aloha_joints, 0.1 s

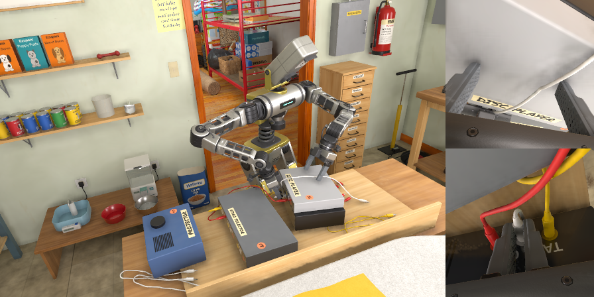R joints 99 92 -122 125 -95 53 156, 332 -317 54, 20 29 -94, -82 57 0, 10. L joints 79 -8 -77 65 -88 77 -41, 419 -191 153, -16 -45 -88, 94 -34 0, 87. Torso joints 398. Base. Camera 1094 -1130 897, -72 51 -47, 61 78 -10
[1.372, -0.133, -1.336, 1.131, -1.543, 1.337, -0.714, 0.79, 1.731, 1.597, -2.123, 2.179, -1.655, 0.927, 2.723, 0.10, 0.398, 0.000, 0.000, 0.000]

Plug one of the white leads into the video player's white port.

[1.352, -0.144, -1.356, 1.127, -1.557, 1.320, -0.712, 0.80, 1.726, 1.558, -2.123, 2.171, -1.657, 0.901, 2.751, 0.00, 0.397, 0.000, 0.000, 0.000]
